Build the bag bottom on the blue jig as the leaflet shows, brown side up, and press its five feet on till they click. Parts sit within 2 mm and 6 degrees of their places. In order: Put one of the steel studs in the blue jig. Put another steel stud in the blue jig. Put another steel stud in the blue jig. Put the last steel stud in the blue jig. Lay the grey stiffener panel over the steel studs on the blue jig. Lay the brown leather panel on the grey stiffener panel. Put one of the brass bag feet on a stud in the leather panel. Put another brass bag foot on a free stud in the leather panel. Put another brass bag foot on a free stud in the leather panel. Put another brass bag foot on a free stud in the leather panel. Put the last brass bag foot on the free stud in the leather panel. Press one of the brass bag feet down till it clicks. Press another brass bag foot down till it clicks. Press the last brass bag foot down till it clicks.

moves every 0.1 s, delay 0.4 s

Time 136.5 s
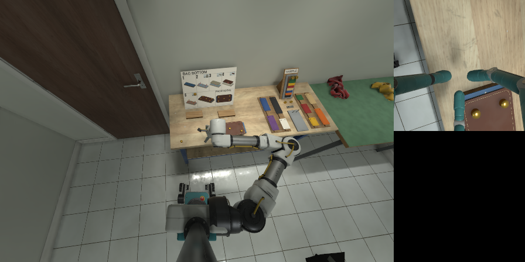C564 R520714344493596527556482581025t500481699i516510699m484509699e612660304

R443499484505495506500
R454499486505495505500
R469499490504496504500
R483499494
R493499497501499502500
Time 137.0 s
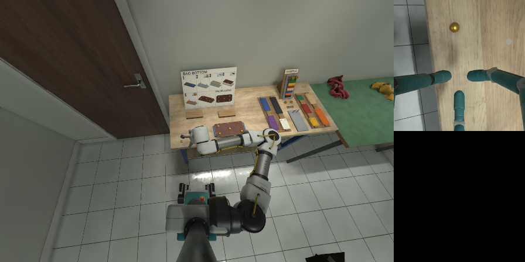C564 R491713337483594530548481586025t500481699i516510699m484509699e593663316

hold
hold
hold
R494505504497500498500
R489513510494500496500
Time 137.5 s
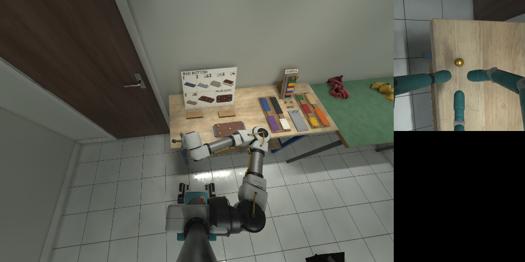C564 R479713334477591534544479587025t500481699i516510699m484509699e585665320

R482523518489500492500
R479531522486500489500
R481532520483500487500
R485529515481501486500
R490522509483501488500e466497507
